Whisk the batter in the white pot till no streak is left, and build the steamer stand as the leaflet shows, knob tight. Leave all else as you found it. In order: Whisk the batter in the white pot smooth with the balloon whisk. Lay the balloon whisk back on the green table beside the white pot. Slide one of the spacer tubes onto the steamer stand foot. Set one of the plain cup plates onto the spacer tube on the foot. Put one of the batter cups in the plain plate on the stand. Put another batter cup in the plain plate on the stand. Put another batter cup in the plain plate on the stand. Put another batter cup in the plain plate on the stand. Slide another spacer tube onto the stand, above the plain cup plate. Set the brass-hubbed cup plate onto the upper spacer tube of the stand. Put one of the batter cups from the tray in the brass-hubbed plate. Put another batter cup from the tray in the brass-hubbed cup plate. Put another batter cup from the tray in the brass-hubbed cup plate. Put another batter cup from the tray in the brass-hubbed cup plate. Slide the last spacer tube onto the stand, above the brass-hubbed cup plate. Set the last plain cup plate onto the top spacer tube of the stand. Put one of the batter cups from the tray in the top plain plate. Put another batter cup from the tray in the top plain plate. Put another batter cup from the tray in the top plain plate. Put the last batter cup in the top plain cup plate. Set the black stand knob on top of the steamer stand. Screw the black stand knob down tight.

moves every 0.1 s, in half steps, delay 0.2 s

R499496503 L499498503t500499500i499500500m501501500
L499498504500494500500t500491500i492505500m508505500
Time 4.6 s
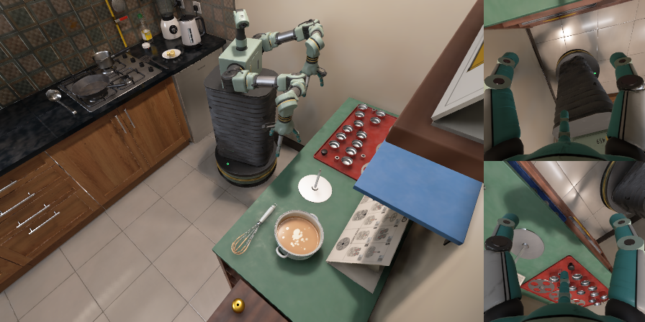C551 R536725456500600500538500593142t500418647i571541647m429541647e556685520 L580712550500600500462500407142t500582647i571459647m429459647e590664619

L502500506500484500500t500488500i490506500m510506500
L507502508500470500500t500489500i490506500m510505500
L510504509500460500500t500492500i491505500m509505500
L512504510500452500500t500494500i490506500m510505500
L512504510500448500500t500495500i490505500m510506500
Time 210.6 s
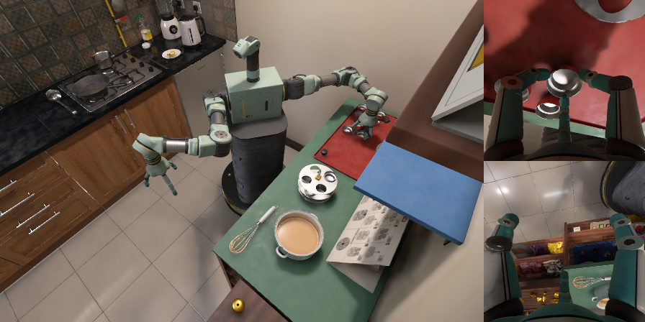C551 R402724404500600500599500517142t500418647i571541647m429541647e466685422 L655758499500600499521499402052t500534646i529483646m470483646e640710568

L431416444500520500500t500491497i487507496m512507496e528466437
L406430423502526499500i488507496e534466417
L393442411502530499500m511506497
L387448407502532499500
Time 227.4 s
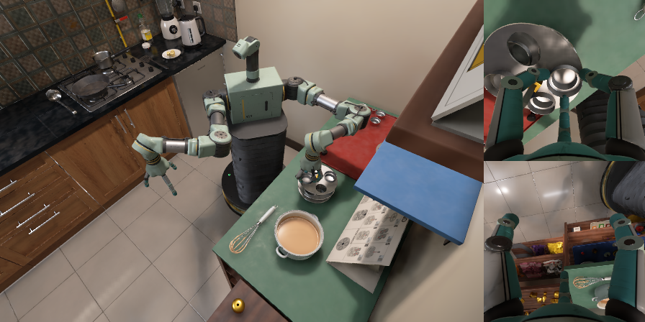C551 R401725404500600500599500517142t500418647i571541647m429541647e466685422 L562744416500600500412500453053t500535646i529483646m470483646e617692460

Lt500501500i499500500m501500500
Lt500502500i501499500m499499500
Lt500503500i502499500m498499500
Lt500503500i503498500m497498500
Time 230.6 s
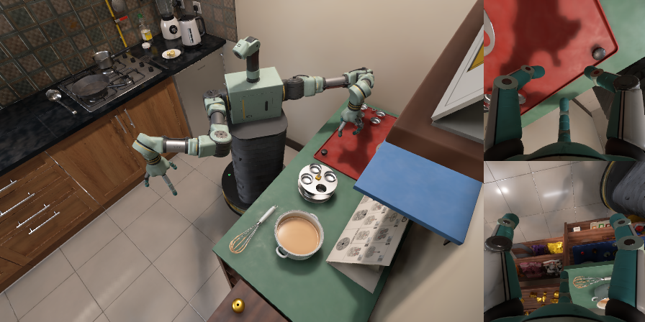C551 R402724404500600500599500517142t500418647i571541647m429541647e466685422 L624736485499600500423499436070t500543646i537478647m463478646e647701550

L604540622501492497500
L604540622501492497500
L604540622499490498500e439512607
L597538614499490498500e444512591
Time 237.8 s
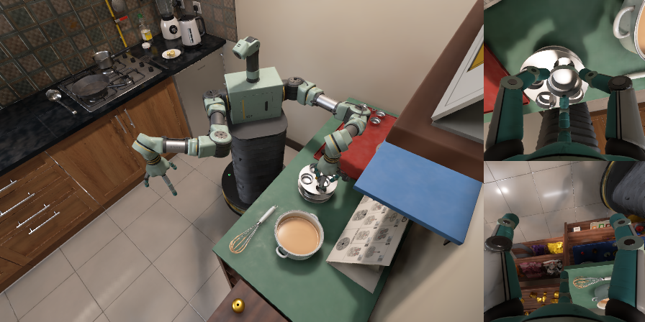C551 R401724404500600500599500517142t500418647i571541647m429541647e466685422 L577734404500600500452500412053t500534646i530483646m470482646e616692459

hold
hold
L501506502
L501514504
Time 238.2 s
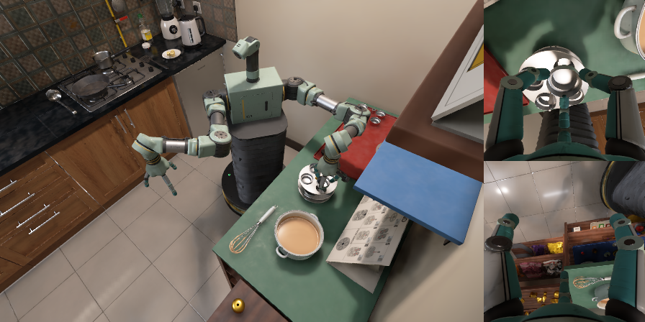C551 R401725404500600500599500517142t500418647i571541647m429541647e466685422 L576734404500600500452500412053t500534646i530483646m470482646e616693459

L501526504
L501532504
L501536502
L499538503
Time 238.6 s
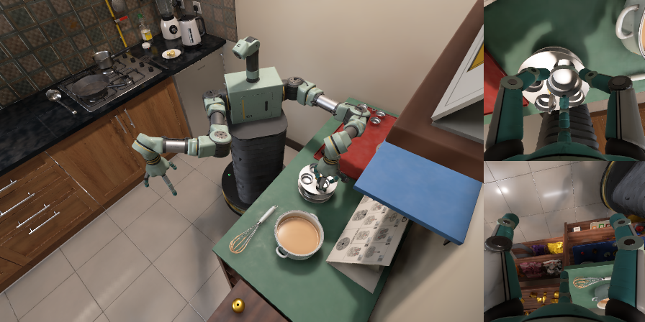C551 R401725404500600500599500517142t500418647i571541647m429541647e466685422 L577737404500600500453500412053t500534646i530483646m470482646e617695460

L499534503
L499530503
hold
L501510502
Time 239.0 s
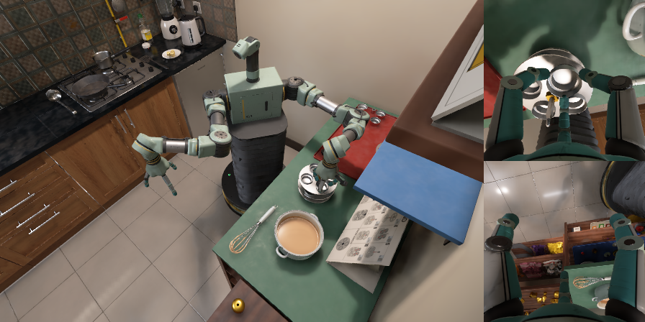C551 R401725404500600500599500517142t500418647i571541647m429541647e466685422 L577742404500600500452500412053t500534646i530483646m470482646e617699460

hold
hold
hold
hold
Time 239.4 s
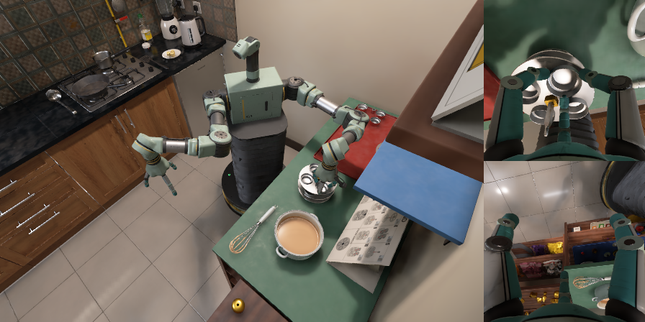C551 R401725404500600500599500517142t500418647i571541647m429541647e466685422 L577744404500600500452500412053t500534646i530483646m470482646e617700460

hold
hold
L501498504
hold
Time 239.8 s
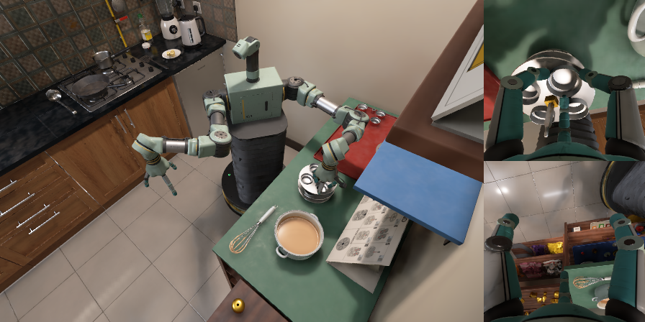C551 R401725404500600500599500517142t500418647i571541647m429541647e466685422 L577745404500600500452500412053t500534646i530483646m470482646e617700460

hold
hold
hold
Lt500496499i495502499m505503499
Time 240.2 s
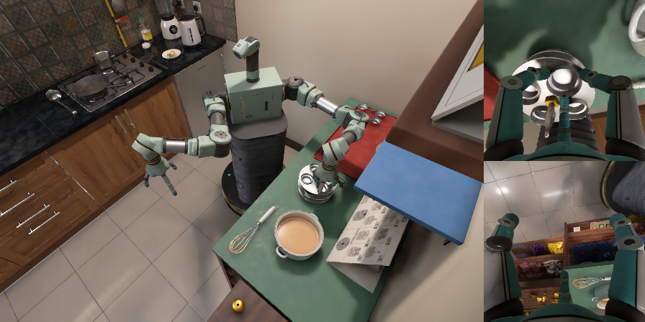C551 R401725404500600500599500517142t500418647i571541647m429541647e466685422 L577745404500600500452500412053t500534646i530483646m470482646e617700460

Lt500501500i499500500m501500500
Lt500502500i501499500m499499500
Lt500503500i502499500m498499500
Lt500503500i503499500m497498500
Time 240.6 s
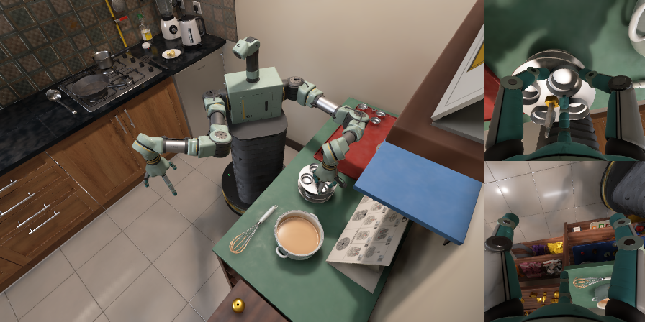C551 R401725404500600500599500517142t500418647i571541647m429541647e466685422 L577745404500600500452500412055t500535646i531483647m469482646e617700460

hold
Li502499500
Lt500501500i501499500
L499490503i501499500
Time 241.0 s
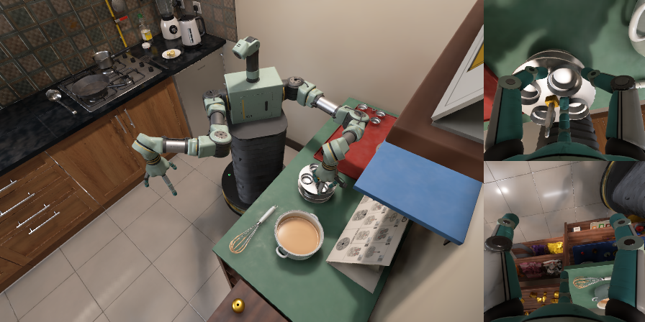C551 R401725404500600500599500517142t500418647i571541647m429541647e466685422 L577745404500600500452500412061t500539646i533482647m467480646e617700460

L499480503
L497458503m499500500
L497428503t500501500
L501402508t500492500i492504500m507504500
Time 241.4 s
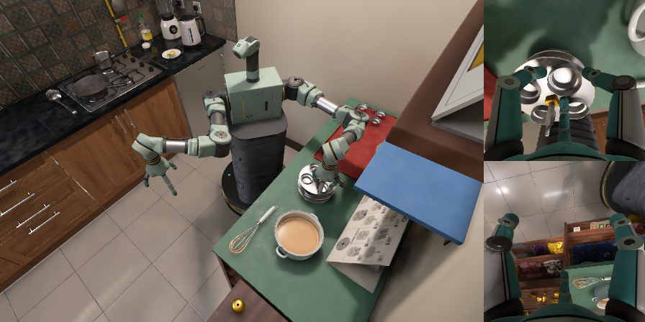C551 R401725404500600500599500517142t500418647i571541647m429541647e466685422 L577743404500600500452500412062t500539646i534481647m466480646e617698460

L510380516t500489500i489506500m510506500
L529386538t500489500i489506500m510506500e518432525
L555408569t500497499i496502498m504502499
L577440600t500490497i487507495m513507496
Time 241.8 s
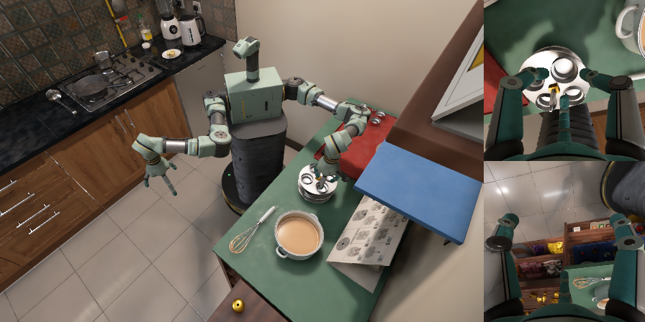C551 R401725404500600500599500517142t500418647i571541647m429541647e466685422 L577730405500600500452500412046t500531646i527485647m473484646e617688461

L592466618t500499500i497501500m502501500
L598484628t500492498i489506497m510506497
L599496632t500502502i504498502m496498502
L599504632
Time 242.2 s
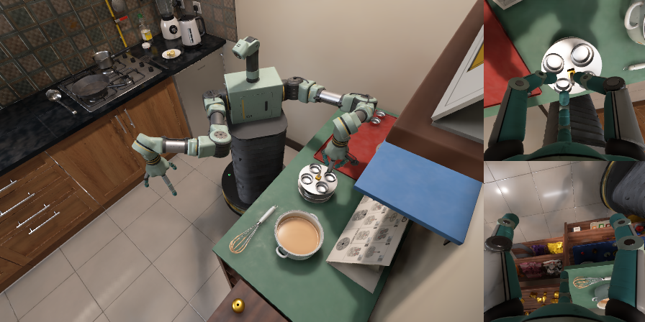C551 R401725404500600500599500517142t500418647i571541647m429541647e466685422 L588721418500600499452499412030t500525645i519489645m481489645e629685474

L597510631502502499500
L597516631m498499501
L595518632
L595522632i501499501
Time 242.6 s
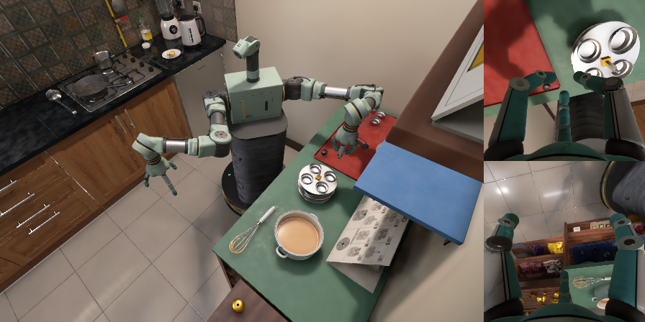C551 R401724404500600500599500517142t500418647i571541647m429541647e466685422 L603721437500600499452499412034t500525647i521488646m478487646e641687495

L595524632
L595526632
L592526630
L592526630
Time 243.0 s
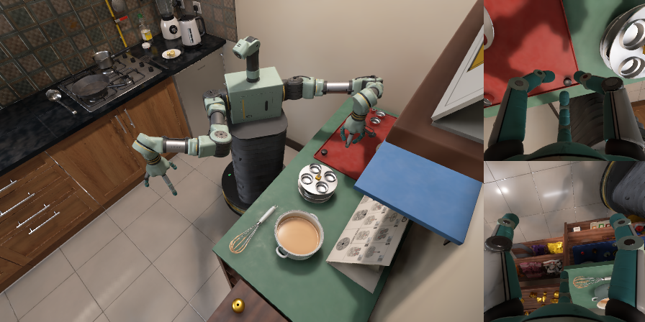C551 R402724404500600500599500517142t500418647i571541647m429541647e466685422 L618725456500600499452500412036t500526647i523487647m478487646e648691518

L592528630500502500500
L592530630
L592532630
Re500502500 L592532630e465514643
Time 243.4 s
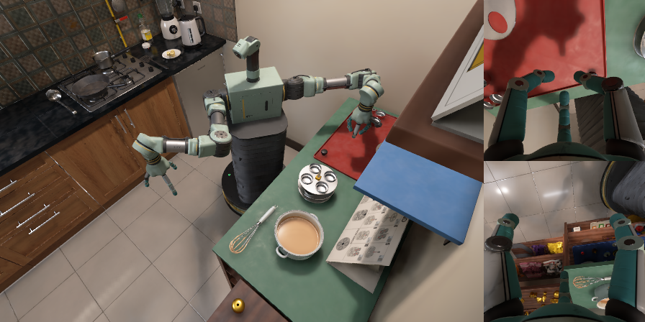C551 R402724404500600500599500517142t500418647i571541647m429541647e466685422 L632729475500600499451499413036t500526647i523487647m478487646e648697542

L592530630e456500635
L592528630
L592528630
L592530630
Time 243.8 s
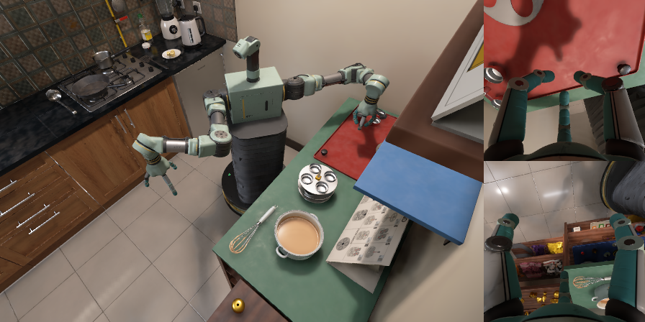C551 R402724404500600500599500517142t500418647i571541647m429541647e466685422 L646735494499600499451499413036t500526647i523487647m478487646e643699564

L594532630501502497500e450496591
L594532630e453498577
L593532632e457500564
L593532632e462500554
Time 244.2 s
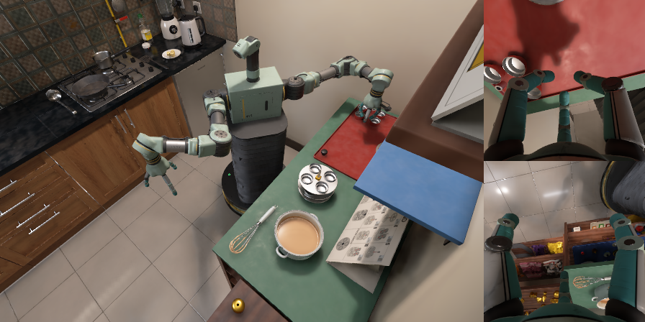C551 R402724404500600500599500517142t500418647i571541647m429541647e466685422 L660739513500600499451499413036t500526647i523487647m478487646e635698579

L591532633e467496544
L592532630e476500532
L592532630
L588530624
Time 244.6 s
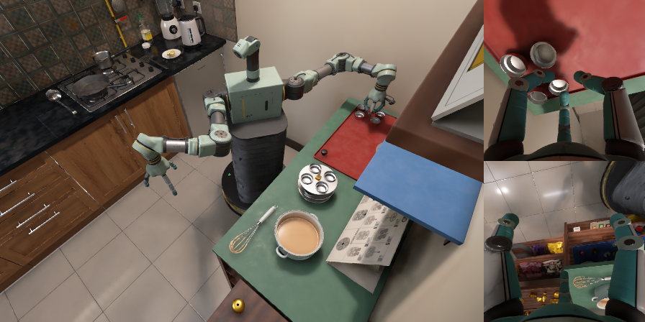C551 R402724404500600500599500517142t500418647i571541647m429541647e466685422 L674745532500600499450499413036t500526647i523487647m478487646e629698587

L577526612
L557520586
L535510555
hold
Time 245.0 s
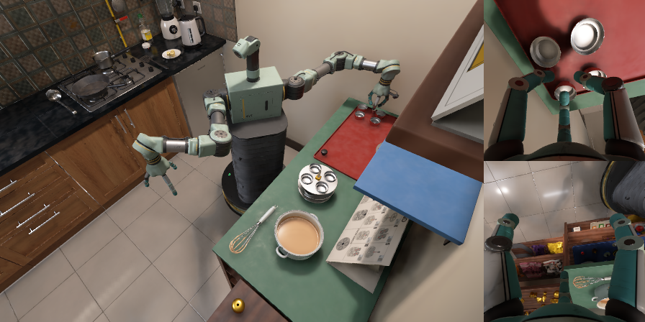C551 R402724404500600500599500517142t500418647i571541647m429541647e466685422 L687750550500600499450499413036t500526647i523487647m478487646e628697588

hold
hold
L498498501
hold
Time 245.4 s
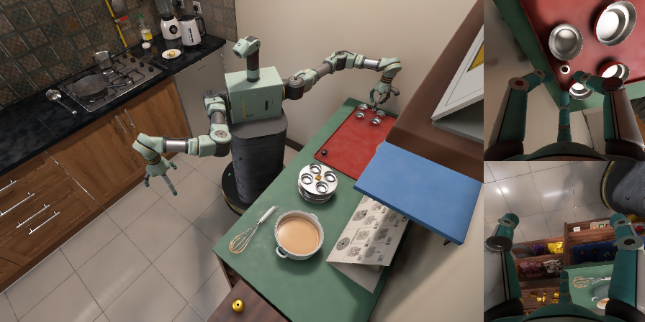C551 R402724404500600500599500517142t500418647i571541647m429541647e466685422 L691751555500600500450500413036t500526647i523487647m478487646e628697588

L499514498500502500500
Re500502500 L500540494501502502500e507530491
L500562494
L498570494
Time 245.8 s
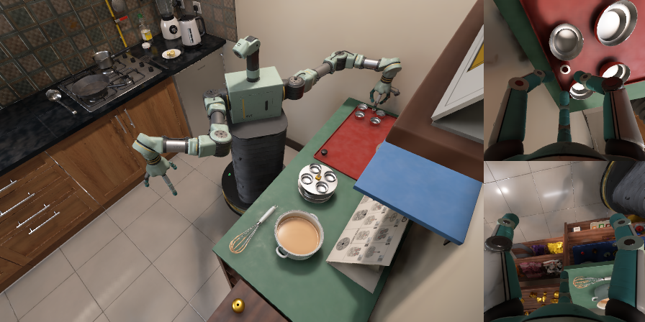C551 R402724404500600500599500517142t500418647i571541647m429541647e466685422 L691752555501600500450500414036t500526647i523487647m478487646e628698588

L499558498
hold
hold
hold
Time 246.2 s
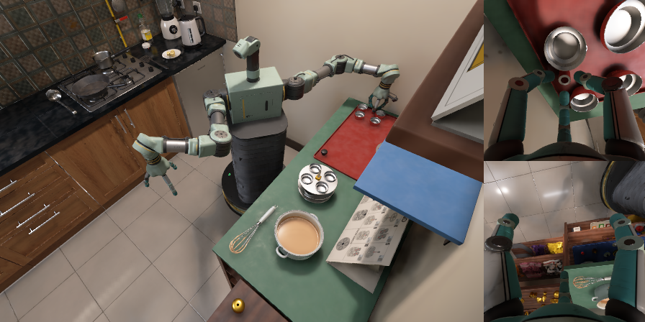C551 R402724404500600500599500517142t500418647i571541647m429541647e466685422 L691762554499600500449500414036t500526647i523487647m478487646e629704587

Lt500492500i492505500m507504500
Lt500497499i496503498m503502499
Lt500490496i486508494m513508494
Lt500495500i495503500m504502500
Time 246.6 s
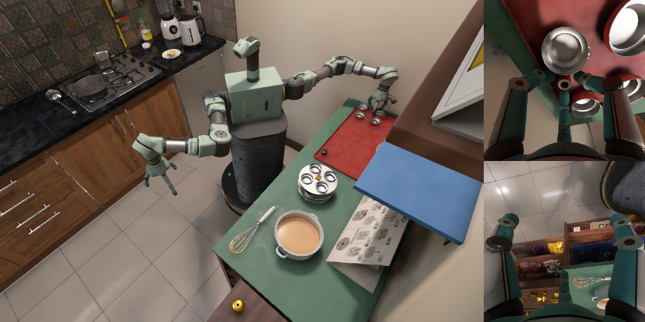C551 R402724404500600500599500517142t500418647i571541647m429541647e466685422 L691763554500600500449500414029t500522647i519489647m480489647e629704587

Lt500498502i499501502m501501502
Lt500498499i496502498m505502498
Lt500489493i484509489m517510489
Lt500483490i478513484m523513484
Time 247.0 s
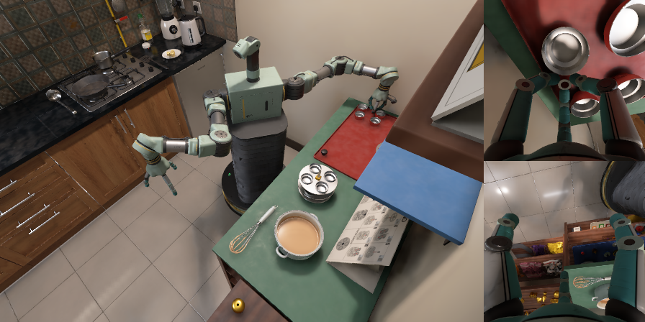C551 R402724404500600500599500517142t500418647i571541647m429541647e466685422 L691763554500600500449500414020t500518647i515491647m484491647e629704587

L498486501
L496464501t500482490i478512484m522512485
L492436495
L484412485500502500500e500458500
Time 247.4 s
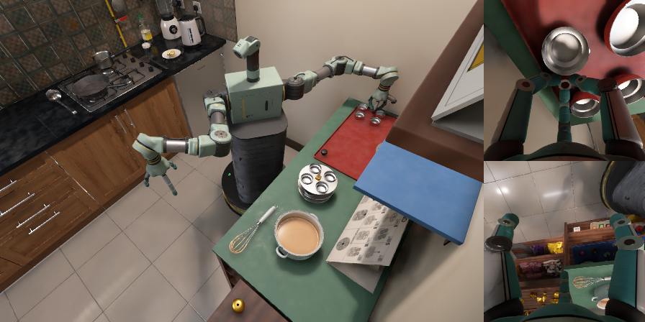C551 R402724404500600500599500517142t500418647i571541647m429541647e466685422 L691763554500600500449500414016t500517645i513493644m487493644e629703587

L465406462500504500500i478513484m522512484e500458500
L439416433500506500500e497470503
L417434407500508500500e500482500
L403448391500510500500e504492494
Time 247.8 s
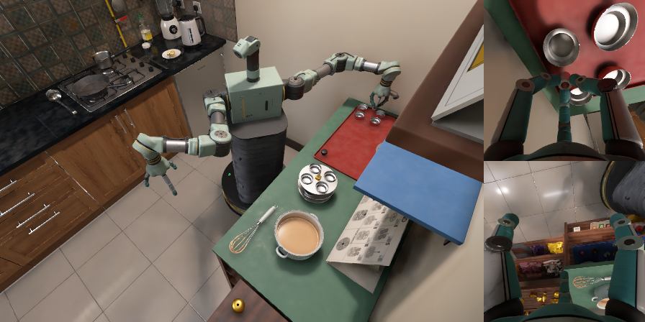C551 R402724404500600500599500517142t500418647i571541647m429541647e466685422 L689751551500600500449500414015t500517645i513493644m487493644e628697587

L397458382500510500500
L395462381500510500500
L395464381500508500500
L393466381500508500500e535502451
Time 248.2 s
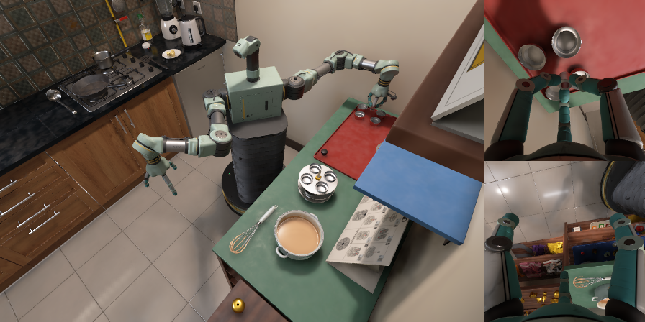C551 R402725404500600500599500517142t500418647i571541647m429541647e466685422 L675743535500600500444500417015t500517645i513493644m487493644e629696586

L392468380498508501500e543508437
L392468380499508503500e549512425
L392468380499508503500
L393468381501508502500
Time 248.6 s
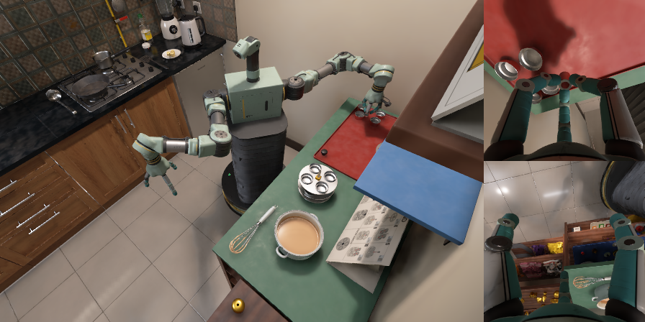C551 R402724404500600500599500517142t500418647i571541647m429541647e466685422 L660739517500600501441501419015t500517645i513493644m487493644e635697579

L393470381500508500500
L392470380500508500500
L392470380498510501500
L392470380498510501500
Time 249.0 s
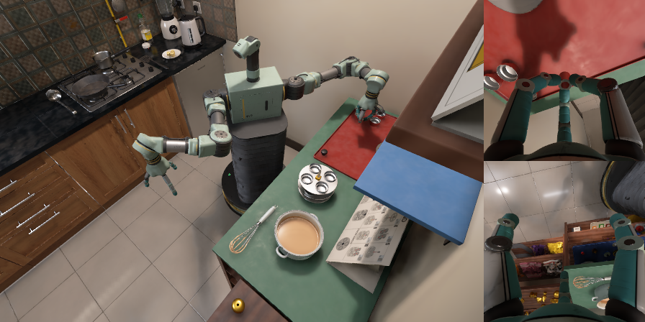C551 R402724404500600500599500517142t500418647i571541647m429541647e466685422 L644735499500600501438501422015t500517645i513493644m487493644e643697563

L392470380498510501500m521512486
L392470380498508501500
L392470380500508500500
L392470380500508500500e499486322
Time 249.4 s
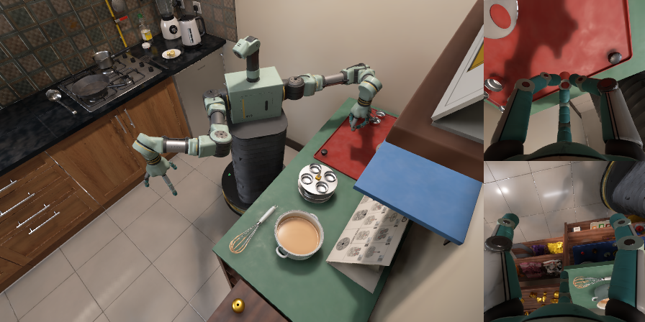C551 R402724404500600500599500517142t500418647i571541647m429541647e466685422 L629731480500600501434500425015t500517645i513493644m487493644e648696540

L392470380500508500500
L392470380498508501500
L392472380498508501500
L392472380498508501500e447466336
